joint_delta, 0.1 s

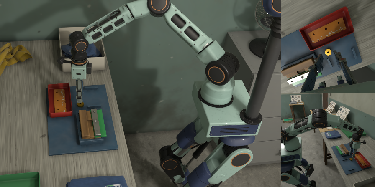R joints 43 57 48 81 -45 62 -162, 593 -151 79, -1 -1 -100, -9 -100 1, 44. Torso joints 349. Base. Camera 627 1343 1365, -15 -75 -65, -99 13 8

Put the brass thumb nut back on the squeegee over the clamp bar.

R499502498502498496502500 B500500500
